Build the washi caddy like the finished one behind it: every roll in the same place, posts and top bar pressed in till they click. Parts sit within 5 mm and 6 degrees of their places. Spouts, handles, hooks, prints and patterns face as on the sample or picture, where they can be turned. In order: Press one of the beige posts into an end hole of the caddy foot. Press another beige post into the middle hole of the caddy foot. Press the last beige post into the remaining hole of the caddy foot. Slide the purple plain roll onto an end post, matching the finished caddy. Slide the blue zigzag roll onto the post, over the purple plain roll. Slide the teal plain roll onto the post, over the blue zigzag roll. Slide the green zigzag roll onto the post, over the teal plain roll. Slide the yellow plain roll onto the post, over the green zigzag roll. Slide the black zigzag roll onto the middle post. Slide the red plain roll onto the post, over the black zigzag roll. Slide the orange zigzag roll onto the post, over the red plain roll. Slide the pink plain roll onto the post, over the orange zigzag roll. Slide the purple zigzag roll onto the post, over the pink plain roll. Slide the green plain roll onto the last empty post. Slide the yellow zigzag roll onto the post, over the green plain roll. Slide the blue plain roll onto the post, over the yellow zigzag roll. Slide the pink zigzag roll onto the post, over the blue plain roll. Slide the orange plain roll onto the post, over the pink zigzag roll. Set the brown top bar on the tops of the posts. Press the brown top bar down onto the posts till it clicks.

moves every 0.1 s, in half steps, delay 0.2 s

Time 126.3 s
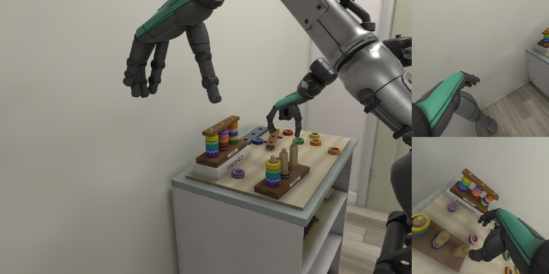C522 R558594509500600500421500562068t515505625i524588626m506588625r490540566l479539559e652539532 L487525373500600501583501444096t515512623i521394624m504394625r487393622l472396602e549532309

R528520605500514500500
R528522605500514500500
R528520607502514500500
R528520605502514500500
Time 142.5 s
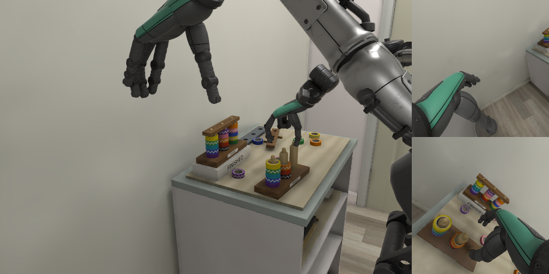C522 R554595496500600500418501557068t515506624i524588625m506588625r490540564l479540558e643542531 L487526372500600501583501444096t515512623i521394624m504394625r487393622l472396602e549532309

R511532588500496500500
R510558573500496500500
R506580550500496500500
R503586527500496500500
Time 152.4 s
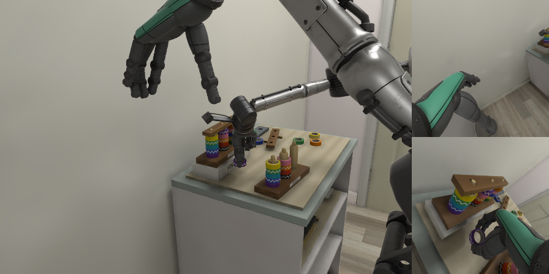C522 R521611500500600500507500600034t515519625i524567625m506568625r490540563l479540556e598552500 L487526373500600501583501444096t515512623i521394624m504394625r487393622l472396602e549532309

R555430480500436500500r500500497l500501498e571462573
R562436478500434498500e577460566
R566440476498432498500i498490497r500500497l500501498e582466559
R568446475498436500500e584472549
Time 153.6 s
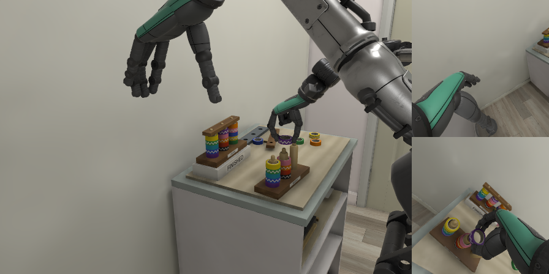C522 R553592488500600500413500549034t516518624i524566625m506568625r490542556l478542551e640541530 L487525373500600501583501444096t515512623i521394624m504394625r487393622l472396602e549532309

R500500500
R500502502
R498514502
R496528499
R496540499
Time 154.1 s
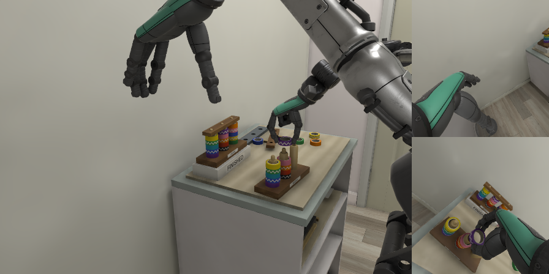C522 R553593488500600500413500549034t516518624i524566625m506568625r490543556l478542551e641541530 L487525373500600501583501444096t515512623i521394624m504394625r487393622l472396602e549532309

R498546502e498512498
R500540500
R502528500500500502500
R502516500
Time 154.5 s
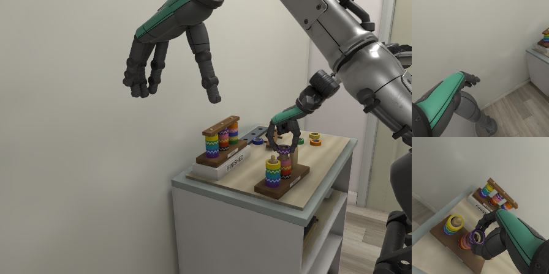C522 R552601488501600500413501549034t516518624i524566625m506568625r490543556l478542551e640544530 L487525373500600501583501444096t515512623i521394624m504394625r487393622l472396602e549532309

hold
R500500500
hold
Rt500516497i499493498m500492497
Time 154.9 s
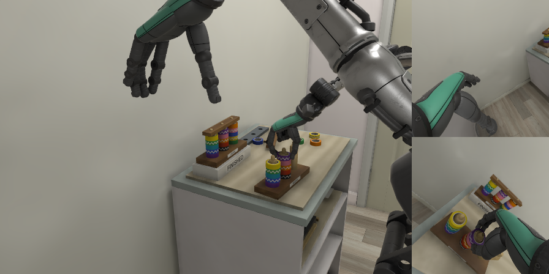C522 R552605488500600500413500549034t516518624i524566625m506568625r490543556l478542551e640546529 L487525373500600501583501444096t515512623i521394624m504394625r487393622l472396602e549532309

Rt500506499i500498499m500497499
R502500498t500499500i500501500m500501500
Rt500499500i500501500m500501500
Rt500498500i500502500m500502500
R500496500t500498500i500502500m500502500
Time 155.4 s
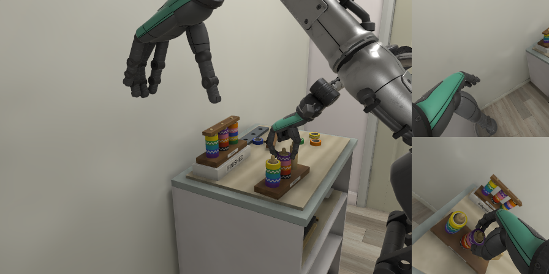C522 R552605488500600500413500549037t515516624i524568625m507569625r490543556l478542551e640546529 L487525373500600501583501444096t515512623i521394624m504394625r487393622l472396602e549532309

R500492502t500495500i500507500m500507500r500499501l500499501
R500476502t500491500i500514500m500513500r500499502
R502460509t500488500i500518500m500516500r500499505l501498505
R513448535500504500500t500492500r500499504l501499504
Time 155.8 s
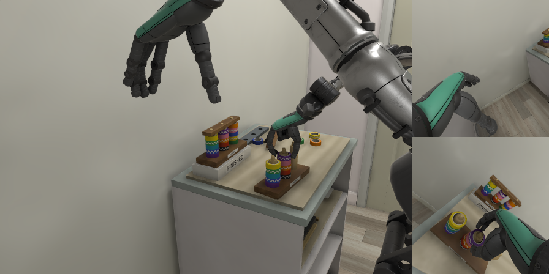C522 R552604488500600500413500549045t515513624i524572625m507574625r490542556l478541551e640546529 L487525373500600501583501444096t515512623i521394624m504394625r487393622l472396602e549532309

R526448564500506500500t500498500r500499507l501498504
R538476587500508500500l501498503
R542506598500510500500r500499504e582484506
R543522602500512500500r500500502l500500502
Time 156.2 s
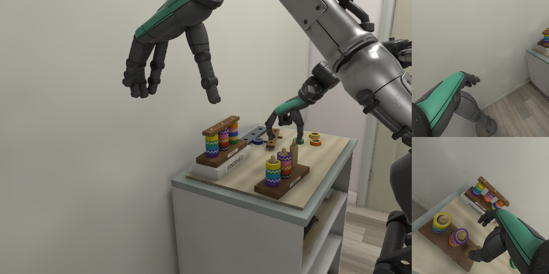C522 R556594497500600500414500551068t515504624i524588625m507588625r490541563l479539556e647541531 L487526372500600501583501444096t515512623i521394624m504394625r487393622l472396602e549532309

R543524604500512500500
R543526602500512498500
R543526602500512498500l500501501
R543524602502514500500
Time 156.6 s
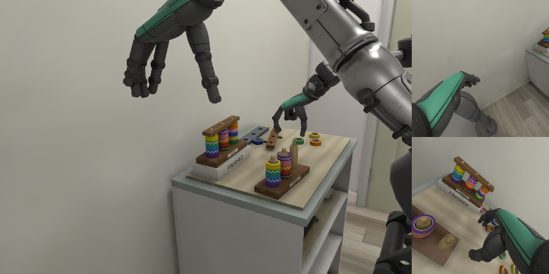C522 R566598519500600500419500559068t515505624i524588625m507588625r490540566l479538558e665539531 L487525373500600501583501444096t515512623i521394624m504394625r487393622l472396602e549532309

R543524602502514500500
R543526602500512500500
R541528602500510500500
R540534598500510500500
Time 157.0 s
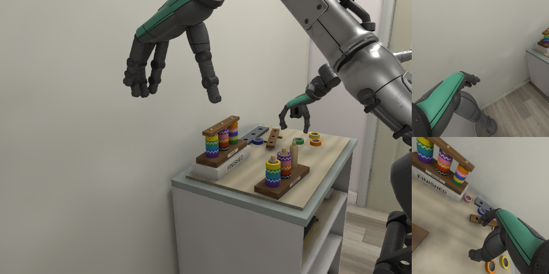C522 R575604541500600500425500566068t515505624i524588625m507588625r490540566l479539559e676538529 L487525373500600501583501444096t515512623i521394624m504394625r487393622l472396602e549532309

R537540589502508500500
R528542565502506500500
R517540538
R507524516
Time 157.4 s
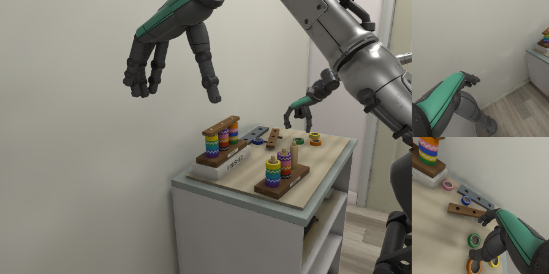C522 R584612562500600500429500571068t515505624i524588625m507588625r490540566l479539559e680538528 L487525373500600501583501444096t515512623i521394624m504394625r487393622l472396602e549532309

hold
hold
hold
hold
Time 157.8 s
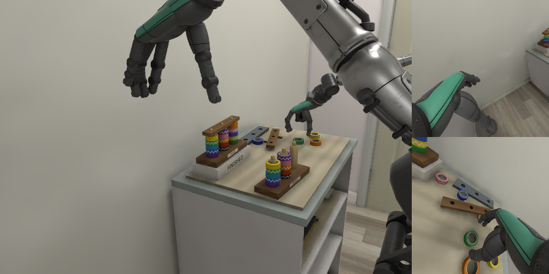C522 R585616565500600500430500571068t515505624i524588625m507588625r490540566l479539559e680539528 L487525373500600501583501444096t515512623i521394624m504394625r487393622l472396602e549532309

R500510500t500505500i500495500m500495500e496498501
R498520500e491500502
R498528500t500505500i500495500m500495500e489500504
R500534500t500505500i500495500m500495500e491506502
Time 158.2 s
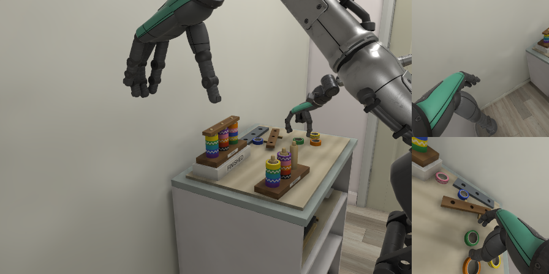C522 R585618565500600500430500571063t515507624i524586625m507585625r490540566l479539559e679539528 L487525373500600501583501445096t515512623i521394624m504394625r487393622l472396602e549532309

R500528500t500504500i500495500m500495500
R500522498500502502500t500504500i500495500m500495500
R502512500t500504500i500495500m500495500
R502504500500500500500t500504500i500495500m500495500
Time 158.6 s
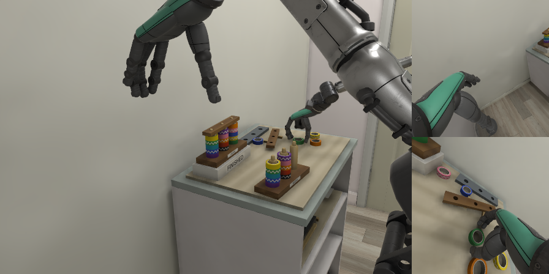C522 R585624565500600500430500571051t515513624i524580625m507579625r490540566l479539559e677540528 L487525373500600501583501444096t515512623i521394624m504394625r487393622l472396602e549532309

Rt500504500i500495500m500495500
Rt500504500i500495500m500495500
Rt500504500i500495500m500495500
Rt500504500i500495500m500495500
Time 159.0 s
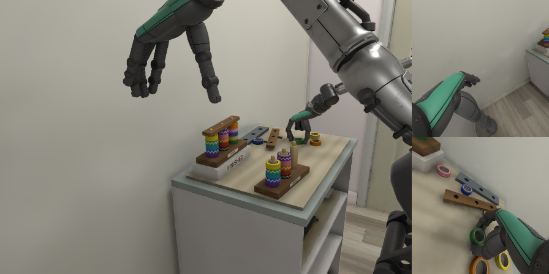C522 R585625565500600500430500572041t515517624i524574625m507573625r490540566l479539559e677541528 L487525373500600501583501444096t515512623i521394624m504394625r487393622l472396602e549532309

Rt500499500i500495500m500500499
Rt500505499i500498499m500498499
R500496500t500514498i499496499m500495498r500500498l500500498
R499480496t501520496i499494498m499492498r500500497l501500497
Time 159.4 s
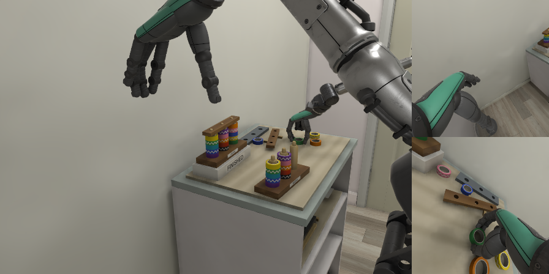C522 R585625565500600500430500572038t515517625i524569626m507571625r490540566l479539559e677541528 L487525373500600501583501444096t515512623i521394624m504394625r487393622l472396602e549532309

R495462485t501515497m499493498
R486452456500498500500t501515497i499492498m500491498r500500497l501501497
R476452428500496500500r500500497
R470454413500494500500t501516497i499491498l500500498
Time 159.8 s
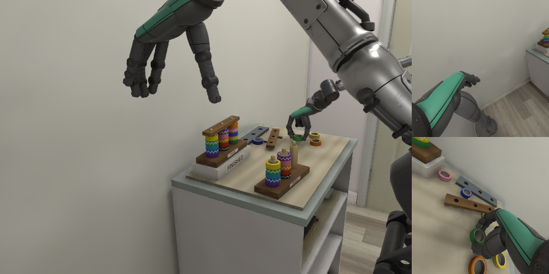C522 R584620562500600500430500572035t515520624i524570625m506570625r490540563l479539557e678540528 L487525373500600501583501444096t515512623i521394624m504394625r487393622l472396602e549532309

R469454408500492500500t501518496i499490498m499490497r500500497l500500498
R470456406500492500500t502520495m499489496l500500498
R469456408498492500500r500501497l500501498
R469456408498492498500l500501498
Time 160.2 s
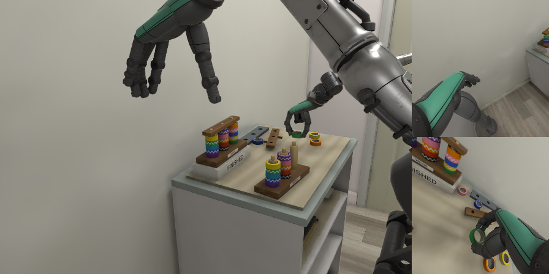C522 R578610543499600500427499568034t515520624i524570625m506570625r491540559l479540554e679539528 L487525373500600501583501444096t515512623i521394624m504394625r487393622l472396602e549532309

R470456406500492498500e463496511
R470456406500492500500i498490497r499501499l500501499e455492511
R469456408498494500500e449498510
R471458409498494500500e443500509
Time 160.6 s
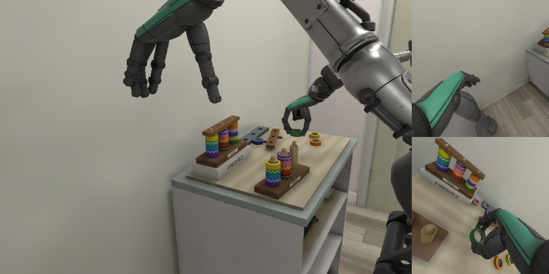C522 R571600523500600501423499564034t516520624i524570625m506569625r491541557l479541552e673539530 L487525373500600501583501444096t515512623i521394624m504394625r487393622l472396602e549532309

R472462413498494500500i499490498r500501499
R479482433
R486500456500498500500
R494508480
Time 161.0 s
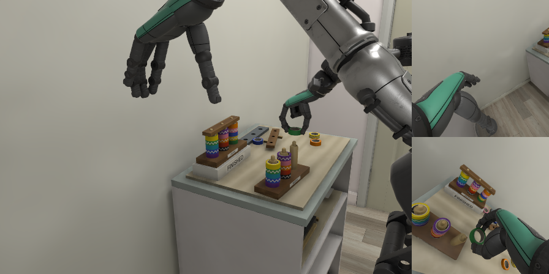C522 R565592504500600500420500561034t516520624i524570625m506569625r490542556l478542551e661538532 L487526373500600501583501444096t515512623i521394624m504394625r487393622l472396602e549532309

hold
R502500500t500520496
hold
R500502500
